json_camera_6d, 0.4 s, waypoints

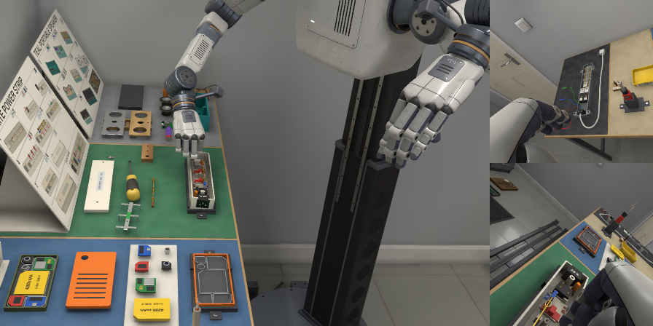R -131 -2 1564, -2 95 30, 31 29 -91, 0, tips 21 44 80, 17 48 124, 6 43 74, -10 40 66, -22 39 60. L 245 -28 871, -10 87 49, 78 -24 58, 96, tips 15 12 123, 21 -106 124, 4 -106 125, -13 -107 122, -28 -104 102. Base. Camera 846, 10 -87 -49
{"right": {"position": [-0.131, -0.002, 1.564], "rotation": [0.951, -0.073, 0.302, 0.310, 0.290, -0.905], "gripper": 0.000, "thumb": [0.021, 0.044, 0.080], "index": [0.017, 0.048, 0.124], "middle": [0.006, 0.043, 0.074], "ring": [-0.010, 0.040, 0.066], "little": [-0.022, 0.039, 0.060]}, "left": {"position": [0.245, -0.028, 0.871], "rotation": [-0.619, -0.440, 0.650, 0.779, -0.240, 0.580], "gripper": 0.096, "thumb": [0.015, 0.012, 0.123], "index": [0.021, -0.106, 0.124], "middle": [0.004, -0.106, 0.125], "ring": [-0.013, -0.107, 0.122], "little": [-0.028, -0.104, 0.102]}, "base": [0.000, 0.000, 0.000]}

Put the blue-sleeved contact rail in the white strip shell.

{"right": {"position": [-0.142, 0.002, 1.559], "rotation": [0.970, 0.196, -0.146, -0.185, 0.196, -0.963], "gripper": 0.000, "thumb": [0.021, 0.044, 0.080], "index": [0.017, 0.048, 0.125], "middle": [0.006, 0.043, 0.075], "ring": [-0.010, 0.040, 0.067], "little": [-0.022, 0.038, 0.060]}, "left": {"position": [0.245, -0.028, 0.871], "rotation": [-0.619, -0.440, 0.650, 0.779, -0.241, 0.579], "gripper": 0.096, "thumb": [0.015, 0.012, 0.123], "index": [0.021, -0.106, 0.124], "middle": [0.004, -0.106, 0.125], "ring": [-0.013, -0.107, 0.122], "little": [-0.028, -0.104, 0.102]}, "base": [0.000, 0.000, 0.000]}
